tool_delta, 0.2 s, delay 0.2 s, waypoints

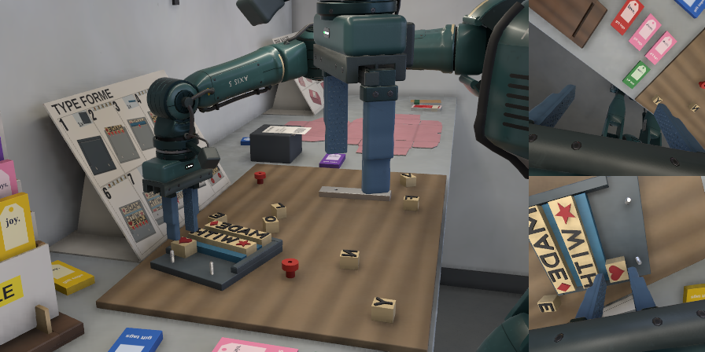R -143 362 893, 0 100 0, -57 0 -82, 32. L 73 142 502, 0 100 0, -14 0 99, 110. Base. Camera 430, -1 30 95, 100 3 0

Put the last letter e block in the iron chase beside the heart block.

R463386486500500512508 L500500500500500501500 B500499500
